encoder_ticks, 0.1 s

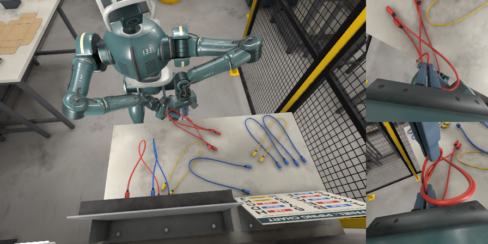R joints 93 2 -122 122 6 -39 93, 270 174 45, 17 80 -57, 98 -20 0, 5. L joints 123 59 -123 144 89 -75 99, 302 211 111, 14 4 -99, 29 -96 1, 5. Torso joints 382. Base. Camera 794 185 887, -49 1 -87, 7 100 -2
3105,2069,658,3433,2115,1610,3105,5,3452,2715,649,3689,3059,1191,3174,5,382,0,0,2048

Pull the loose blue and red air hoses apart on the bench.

3105,2069,658,3433,2115,1610,3105,0,3453,2715,649,3689,3059,1191,3174,0,382,0,0,2048
